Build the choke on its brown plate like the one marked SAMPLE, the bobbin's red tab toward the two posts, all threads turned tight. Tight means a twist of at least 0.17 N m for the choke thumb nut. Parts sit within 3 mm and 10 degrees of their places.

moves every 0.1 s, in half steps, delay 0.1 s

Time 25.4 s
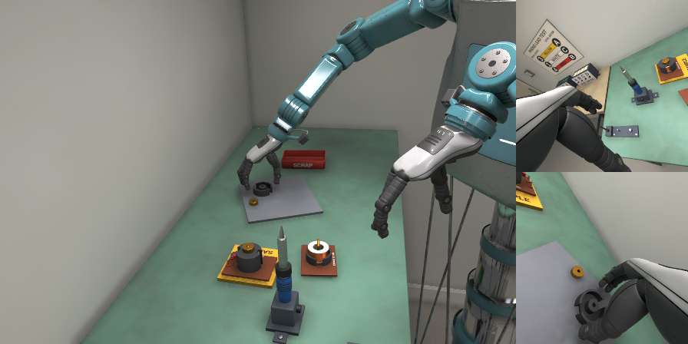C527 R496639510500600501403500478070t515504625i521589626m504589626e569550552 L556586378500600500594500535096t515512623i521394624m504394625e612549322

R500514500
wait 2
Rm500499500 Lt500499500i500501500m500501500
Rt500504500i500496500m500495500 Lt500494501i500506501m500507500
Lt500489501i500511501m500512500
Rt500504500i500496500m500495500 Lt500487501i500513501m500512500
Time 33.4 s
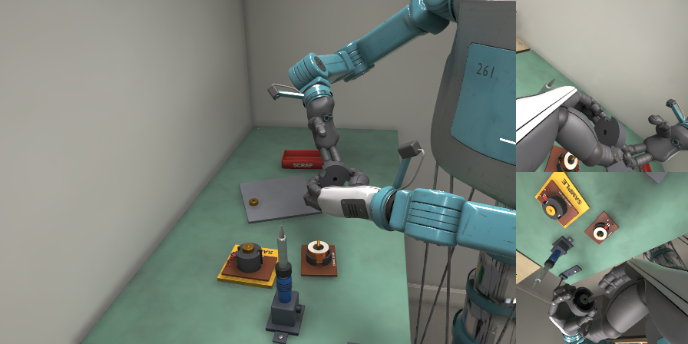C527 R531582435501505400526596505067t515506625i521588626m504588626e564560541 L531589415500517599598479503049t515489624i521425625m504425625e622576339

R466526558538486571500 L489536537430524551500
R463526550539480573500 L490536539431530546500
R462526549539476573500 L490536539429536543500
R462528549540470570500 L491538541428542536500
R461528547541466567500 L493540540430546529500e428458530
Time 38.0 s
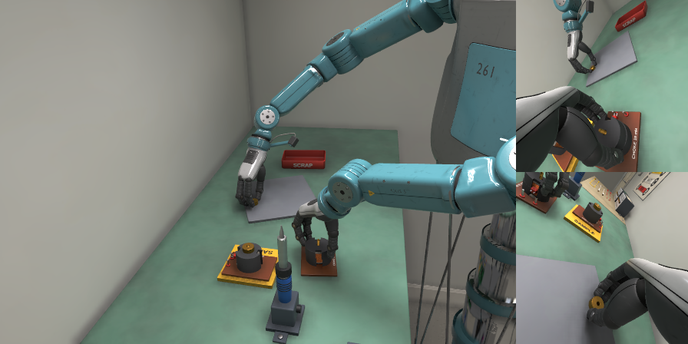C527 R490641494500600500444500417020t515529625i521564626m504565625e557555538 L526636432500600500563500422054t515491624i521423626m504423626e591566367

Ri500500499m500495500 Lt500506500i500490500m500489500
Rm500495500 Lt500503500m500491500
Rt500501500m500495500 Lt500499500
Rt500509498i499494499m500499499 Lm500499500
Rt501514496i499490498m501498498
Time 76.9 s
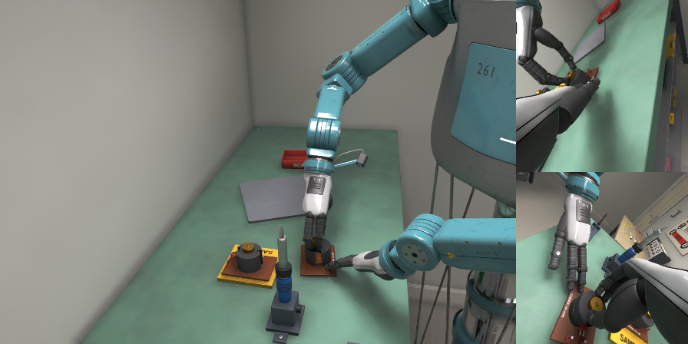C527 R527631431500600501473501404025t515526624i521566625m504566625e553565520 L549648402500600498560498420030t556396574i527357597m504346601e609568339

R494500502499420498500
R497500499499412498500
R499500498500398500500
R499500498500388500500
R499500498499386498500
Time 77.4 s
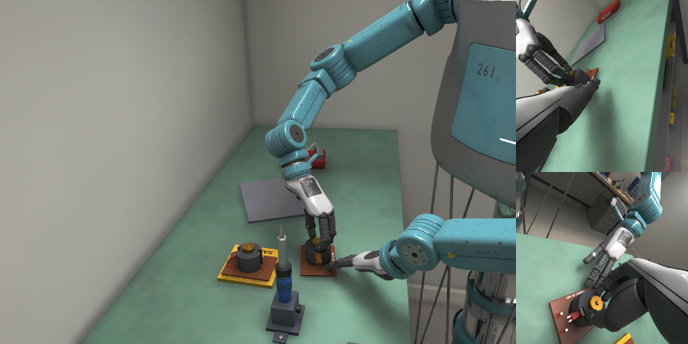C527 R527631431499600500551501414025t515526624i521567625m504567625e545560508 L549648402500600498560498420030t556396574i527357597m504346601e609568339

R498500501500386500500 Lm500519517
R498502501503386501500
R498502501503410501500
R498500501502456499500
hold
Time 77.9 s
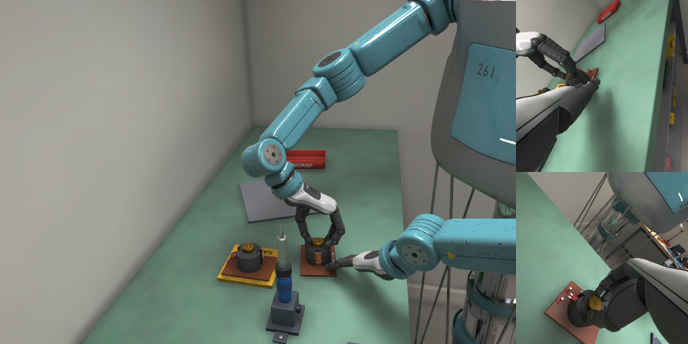C527 R527631431500600499600500495025t515526624i521567625m504567625e544556476 L549648402500600498560498420030t556396574i527357597m504346601e609568339

Lm500519518
hold
R499502498501498502500t500504501i500496501m501494500
R498504501
Rt500505500i500495500m500494500 Lm501520517
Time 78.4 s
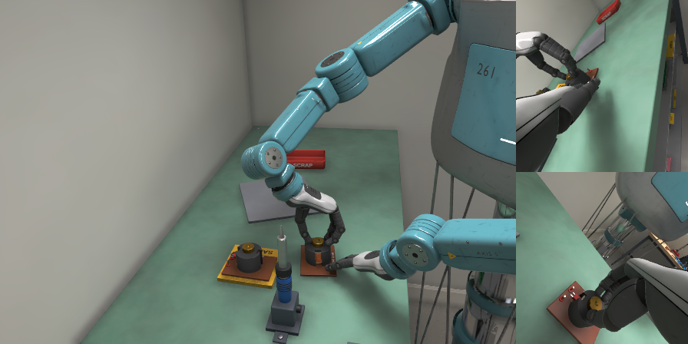C527 R527631431500600500600500501024t515527624i521567625m504566626e545556474 L549648402500600498560498420030t556396574i527357597m504346602e609568339

Rt500500499i500493500m500494500
Rt501506499i500495499m500498499
Rt501513496i499492497m500497498 Lm501518516
R497502499500526500500t502521494i499489495m500496497e493498525
R497504499500570500500t502518494i499490496
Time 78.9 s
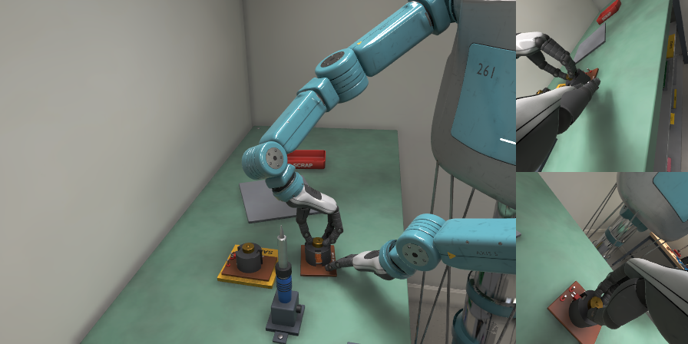C527 R527632431500600500600500499017t515530624i521562626m504561625e545556475 L549648402500600498560499420029t556396574i527357597m504347602e609568339

R500502500500600500500t502514496i499491497 Lm500518516
R500500500500610500500t502514496e500520630
R497502499499612498500t502516496i499489497m501495498
R497502499497614499500t502518495i500488496m501494498
R497502499498608501500t502519494i500487496e519498596
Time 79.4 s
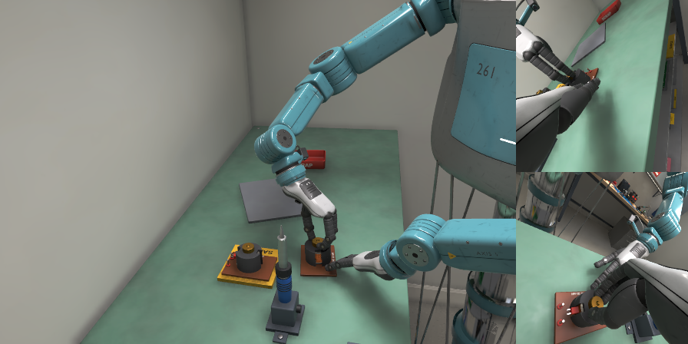C527 R527632431500600501559501419016t515531624i521563626m504561625e544560502 L549648402500600498560499420030t556396574i527357597m504347602e609568339

R498502501498596501500
R499502498498588501500e533520553 Lm501518515
R501502497498588501500e557558539
R499502498500590500500e568570522
R497502499500594500500
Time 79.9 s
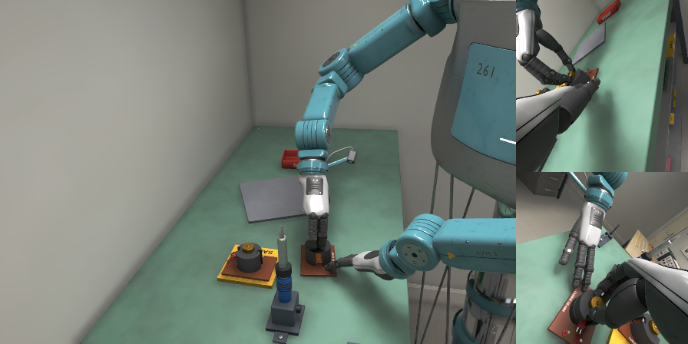C527 R527632431500600501477500403016t513531624i522562625m504562625e552564520 L549648402500600498560498420030t556396574i527357597m504347602e609568339

R497502499500604500500t505518494i498488496m500493497 Lm501519516
R496502500498612501500
R496502500501614502500 Lm501519517
R496500500503614501500 Lm501518516
R496500500503614501500
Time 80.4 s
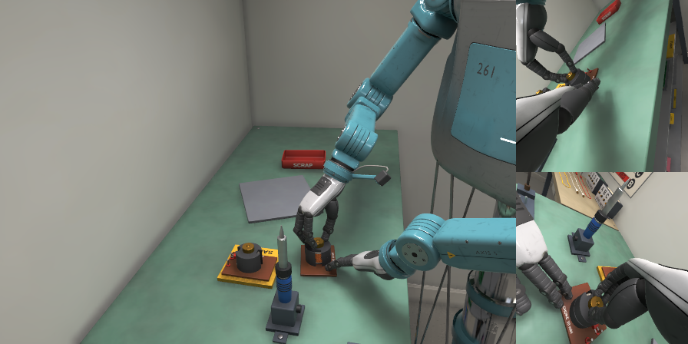C527 R527632431501600500407500464016t515531624i521562626m504561625e570583513 L549648402500600498560498420030t556396574i527357597m504347602e609568339

R496500502501594502500e534528410 Lm501519517
R498500501501550502500
Rt503517495i499489496m500495498
Rt503514496i499492497m500496498
R498500501502500499500t503515496i499490497
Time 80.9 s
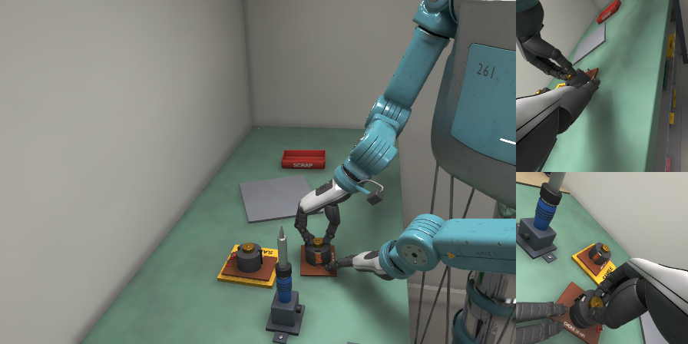C527 R527632431500600499401500516016t514530624i521562625m504561625e578589496 L549648402500600498560498420030t556396574i527357597m505347602e609568339

Rt503517495i499489496m501495498 Lm500519517
Rt503519494i499488496m501494498
Rt502511497i499493498m500497499
Rt500501500i500499500m499500500
R498500501500480500500t500499500i500501500m500501500
R498500501500438500500t500499500i500502500m500502500
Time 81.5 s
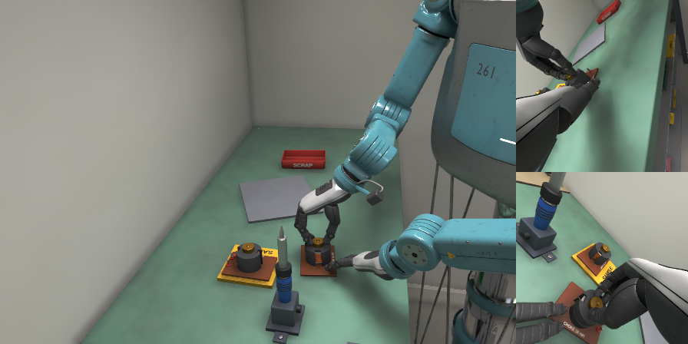C527 R526632431500600500401500515018t514529625i521563626m503562625e578589496 L549648402500600498560498420030t556396574i527357597m504347602e609568339

R498500501500406500500t500499500i500502500m500503500
R500500500500394500500t499498500i500503500m500503500e449454595 Lm501519518
R500502500499392498500t499497500i500503500m500503500
R502502499499392498500
R500502500499412498500t500499500m500502500 Lm501518516
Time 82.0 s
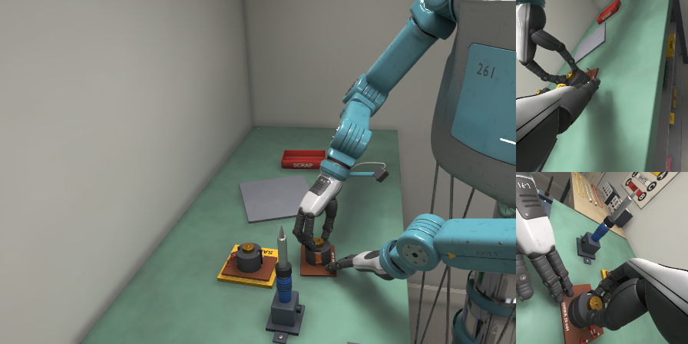C527 R526632431500600501425500434025t514526625i521567626m504566625e568581515 L549648402500600498560498420030t556396574i527357597m505346602e609568339

R498500501497454499500t501501500 Lm500518517
hold
R500502500499498498500 Lm500518516
hold
hold
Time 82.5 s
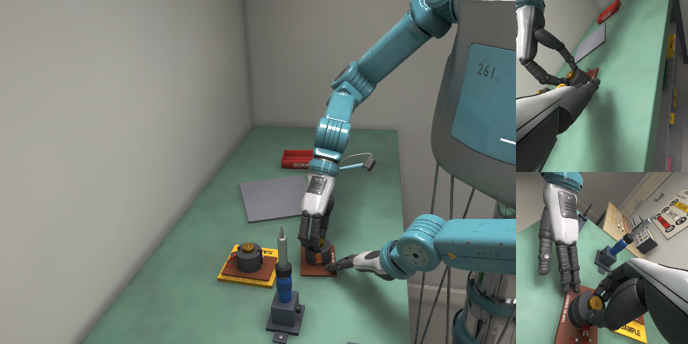C527 R526632431500600500448500415026t515526625i521567626m504567625e561573520 L549648402500600498560499420030t556396574i527357597m504346602e610568339

R500502500t500507500i500494500m501495500
Lm500518515
Rt500507500i500493500m500495500
Rt500501499i500499499m500495500
Rm500495500 Lm501519516
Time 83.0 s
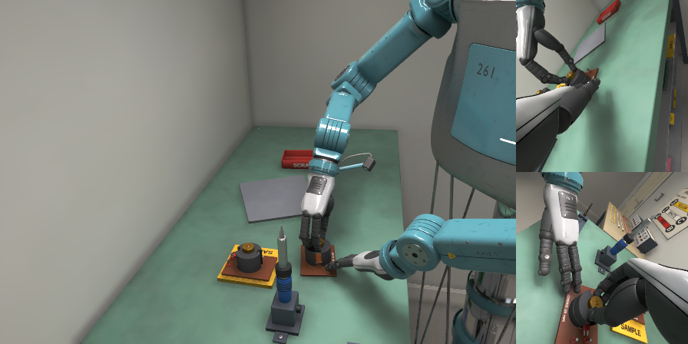C527 R527632431500600500448500415019t515529626i522564627m504562626e561573520 L549648402500600498560498420030t556396574i527357597m504347602e609568339

R499502498500504500500t501509498i499493498m500499499
R499502498500530500500t501519495i499486497m500497498
R500502500500558500500t502524493i499484496m500495497
R498502501500572500500t503524492i499484495m500494497
R497502499500574500500t506526491i498483494m501492497e541542457 Lm501519516
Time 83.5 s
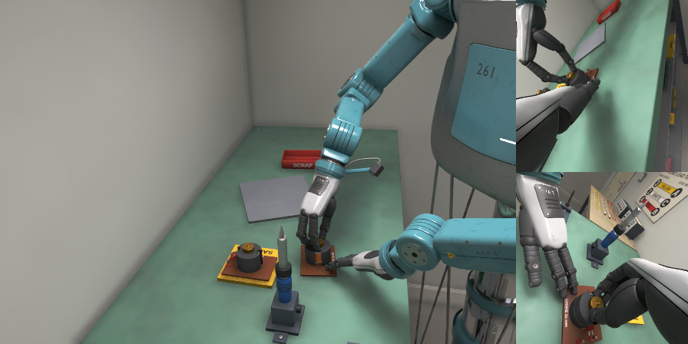C527 R527632431500600500426500433016t512531625i522562626m504562625e565578518 L549648402500600498560498420029t556396574i527357597m504347602e609568339

R497502499500574500500t507528490i498481493m501491496
R498502501502574499500t508529489i498481492
R498502501502574499500 Lm501520517
R498502501503574501500t509529489 Lm501518516
R498500501501574502500e521514426
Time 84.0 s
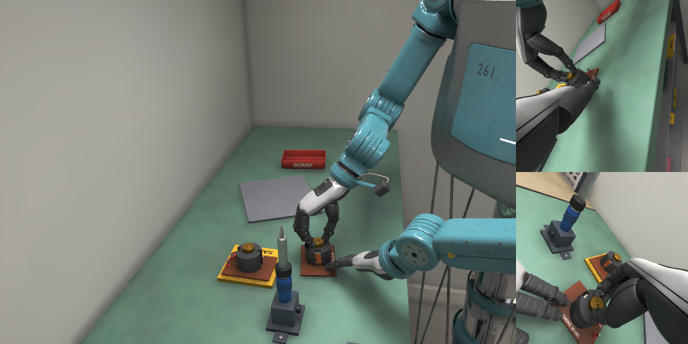C527 R527632431501600500400501495015t509531624i522561626m504561625e575588504 L549648402500600498560498420029t556396574i527357597m505347602e609568339

R498500501500568500500t513529489i498482493 Lm500520517
R498500501502542499500 Lm500519517
R498500501502516499500
Rt515529489
hold
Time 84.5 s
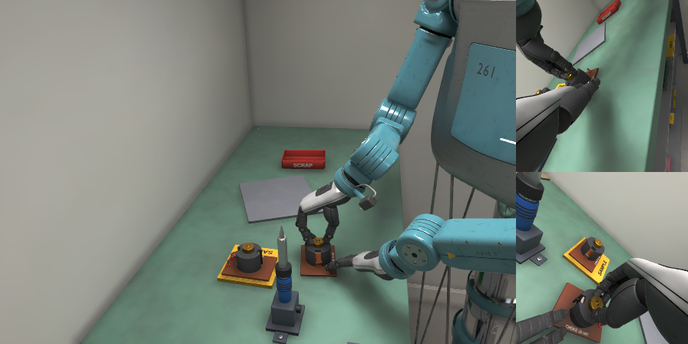C527 R527632431500600500406500533014t509532624i523561626m504561625e579590490 L549648402500600498560498420030t556396574i527357597m504347602e609568339

Rt512523492i498486495m500494497
Rt504508498i499495498m500498499
R497500499500494500500t499500500i500501500m500501500
R497498499500460500500t500499500i500501500m500502500
R498498501500424500500t500499500i500502500m500502500
